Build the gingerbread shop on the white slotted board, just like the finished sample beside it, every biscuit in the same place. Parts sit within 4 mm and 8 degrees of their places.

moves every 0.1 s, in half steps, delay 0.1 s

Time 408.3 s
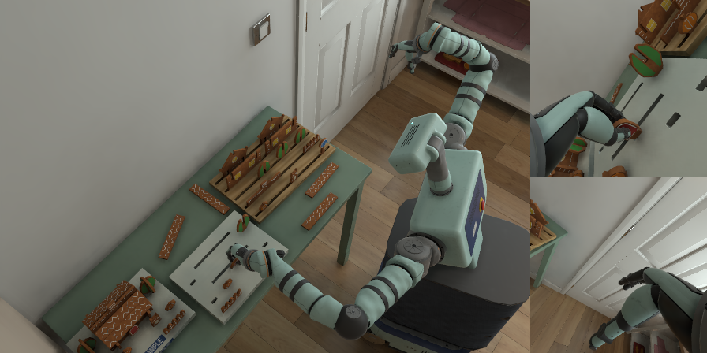C557 R604839588500600500440500580081t513490603i518589604m503590605e675841586 L461896431475597503572521433004t512469604i517453605m503453606e543850364

L488500501496502482500
L487500502496502478500
L487498502497500476500e470498536
L490498502496500478500
L497500501498500487500
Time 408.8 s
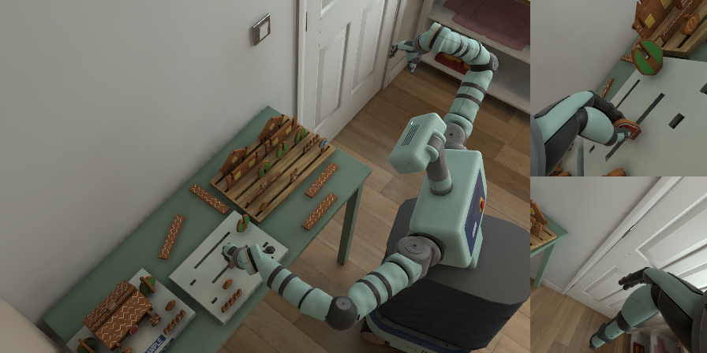C557 R604839588500600500440500580081t513490603i518589604m503590605e675841586 L458897431494600500573505432004t512469604i517453605m503453606e537850370

L501506498
L501508498
L503506499
Lt501492497m500504498
hold
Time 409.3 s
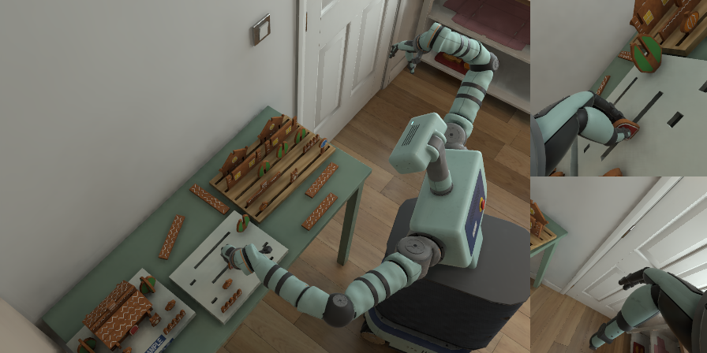C557 R604839588500600500440500580081t513490603i518589604m503590605e675841586 L458899431498600500573501432004t512469604i517453605m503453606e536851372

hold
Lt501494498i500503499m500502499
Lt500499500i500501500m500501500
Lt500501500i500499500m500499500
Lt500501500i500498500m500498500
Lt500502500i500498500m500497500
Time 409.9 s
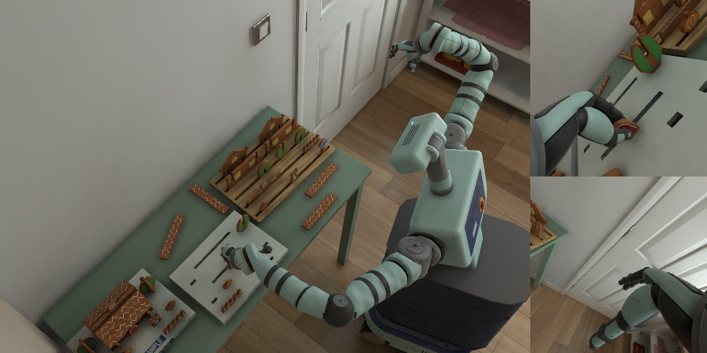C557 R604839588500600500440500580081t513490603i518589604m503590605e675841586 L458899431498600500573501432006t512471605i517452605m503452606e536850372

Lt500502500i500497500m500497500
Lt500506500i500494500m500493500
hold
hold
hold
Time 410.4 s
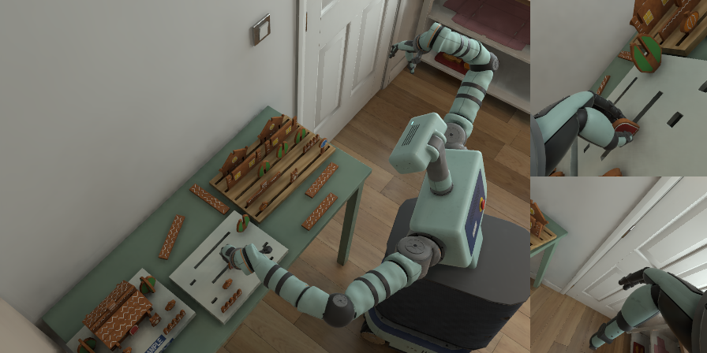C557 R604839588500600500440500580081t513490603i518589604m503590605e675841586 L458899431498600500573501432019t512476605i517445605m503445606e536851372

L502494501
L502480501
L502460501
L505434507
L510418523
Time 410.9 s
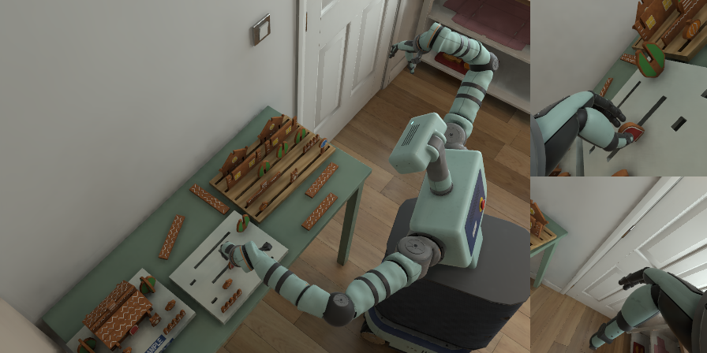C557 R604839588500600500440500580081t513490603i518589604m503590605e675841586 L458891432498600500573502432020t512477604i517445605m503444606e536849373

L516422551
L524438575
L528460589499500497500e477478549
L531476597e477480553
L533484601e476486555
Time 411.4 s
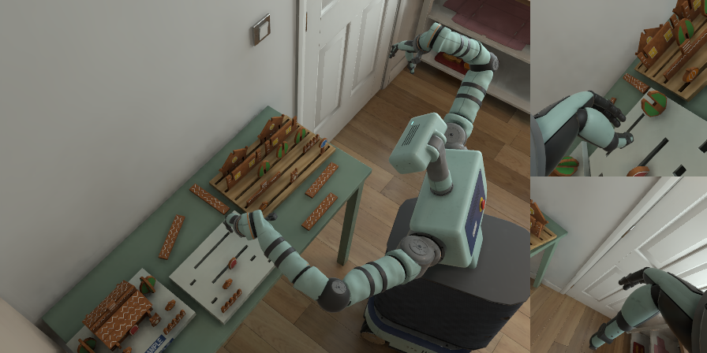C557 R604839588500600500440500580081t513490603i518589604m503590605e675841586 L464877450499600499573500432020t512477604i517445605m503444606e532844380

L533488601e475488561
L533486601e480484564
L533488601
L532486600
L532488600
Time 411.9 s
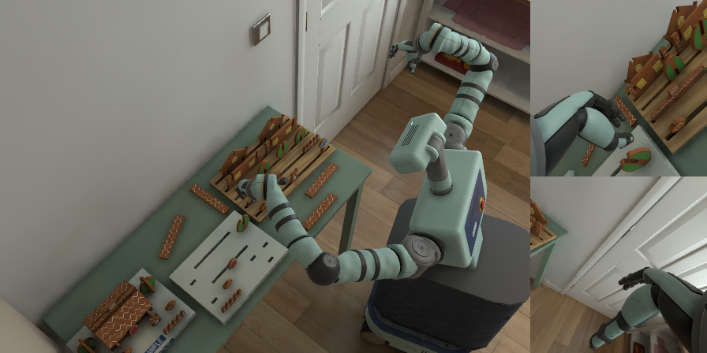C557 R604839588500600500440500580081t513490603i518589604m503590605e675841586 L473874482499600499573500432020t512477604i517445605m503444606e526838401

L533488601
L532486600
L533488598501500498500
L533492598e508494592
L531502597e512500594
